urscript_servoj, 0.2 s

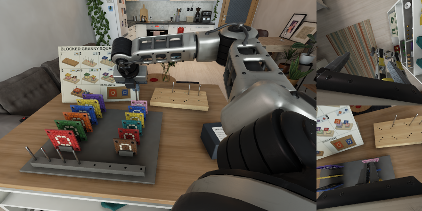R joints 119 67 -120 103 -116 85 -88, 488 -450 169, 32 -48 -82, -83 -56 0, 5. L joints 114 83 -83 127 -68 112 -132, 290 330 241, 0 0 -100, 0 -100 0, 110. Torso joints 406. Base. Head -53 34. Camera 93 -71 448, 49 -66 -56, -80 -60 0
servoj([2.0703, 1.1738, -2.0906, 1.8048, -2.0168, 1.4841, -1.5384]) # right
rq_move(244) # right
servoj([1.9859, 1.4483, -1.4526, 2.2152, -1.1925, 1.9532, -2.2964]) # left
rq_move(0) # left
set_torso([0.406])
set_base([0.000, 0.000, 0.0000])
set_head([-0.9318, 0.5958])

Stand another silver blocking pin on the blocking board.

servoj([2.0531, 1.2183, -2.0809, 1.6629, -2.0235, 1.4001, -1.7055]) # right
rq_move(255) # right
set_base([0.000, 0.000, -0.0003])
set_head([-0.9297, 0.5955])
